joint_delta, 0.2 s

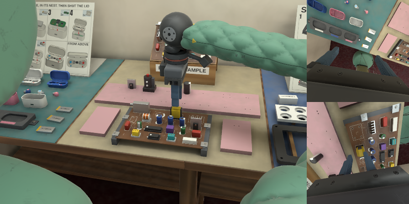R joints 90 48 -83 115 -87 96 -15, 698 -173 905, 0 0 -100, -99 13 0, 34. L joints 92 54 -64 111 102 -115 60, 679 293 1086, 0 0 -100, 0 -100 0, 110. Torso joints 505. Camera -57 -213 1350, 85 12 -52, 12 -99 -4

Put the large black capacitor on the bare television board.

R503486497446496501461502 L502499500498501498500500 T497
